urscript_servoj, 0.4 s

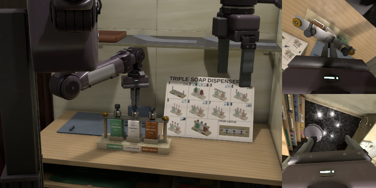R joints 0 135 -5 104 -72 42 109, 389 -470 538, 0 0 -100, 0 -100 0, 110. L joints -12 -7 35 117 6 -104 54, 313 408 207, 0 0 -100, -100 -9 0, 6. Torso joints 928. Base. Camera 80 -1221 721, 15 95 -28, 99 -16 1
servoj([0.0005, 2.3518, -0.0924, 1.8183, -1.2499, 0.7313, 1.9019]) # right
rq_move(0) # right
servoj([-0.2052, -0.1234, 0.6091, 2.0443, 0.0980, -1.8072, 0.9464]) # left
rq_move(241) # left
set_torso([0.928])
set_base([0.000, 0.000, 0.0000])

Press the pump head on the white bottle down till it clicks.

servoj([-0.0066, 2.3547, -0.0845, 1.8172, -1.2497, 0.7331, 1.9068]) # right
servoj([-0.2036, -0.1273, 0.6130, 2.0129, 0.0991, -1.7790, 0.9399]) # left
rq_move(236) # left
